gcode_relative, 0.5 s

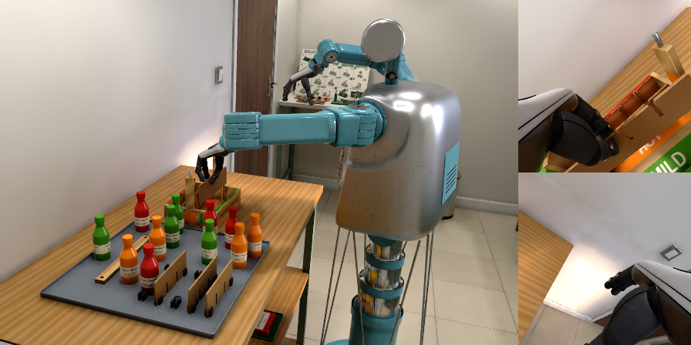R 493 -244 323, 0 0 -100, 100 0 0, 96, tips 15 -12 123, 21 106 124, 4 106 125. L 515 271 132, 4 2 -100, -96 -29 -4, 0, tips 15 -40 124, 21 -53 126, 4 -55 125. Base. Camera -379 1369 664, 51 -79 -33, -83 -55 4

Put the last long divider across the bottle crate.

T2 G91 G1 X1.8 Y1.0 Z-3.8 A-0.2 B-1.3 C1.8 S0.0
